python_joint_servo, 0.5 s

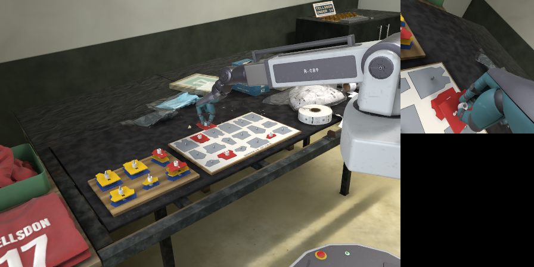R joints 17 77 72 12 -41 -20, 677 -146 87, 1 1 -100, 100 -7 1, 6, tips 15 36 122, 24 58 122, 7 57 123, -8 29 66, -17 31 59. Torso joints 649. Base. Camera 84 985 662, 43 -79 -44, -89 -45 -8
arm.servo_j([0.293, 1.347, 0.072, 0.217, -0.721, -0.343])
arm.gripper.move(0.006)
arm.move_thumb(0.015, 0.036, 0.122)
arm.move_index(0.024, 0.058, 0.122)
arm.move_middle(0.007, 0.057, 0.123)
arm.move_ring(-0.008, 0.029, 0.066)
arm.move_little(-0.017, 0.031, 0.059)
torso.move(0.649)
base.move(0.000, 0.000, 0.000)

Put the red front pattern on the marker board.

arm.servo_j([0.568, 1.324, 0.076, 0.428, -0.789, -0.732])
arm.gripper.move(0.000)
arm.move_thumb(0.016, 0.045, 0.119)
arm.move_index(0.023, 0.054, 0.121)
arm.move_middle(0.006, 0.054, 0.121)
arm.move_ring(-0.008, 0.029, 0.065)
arm.move_little(-0.017, 0.031, 0.060)
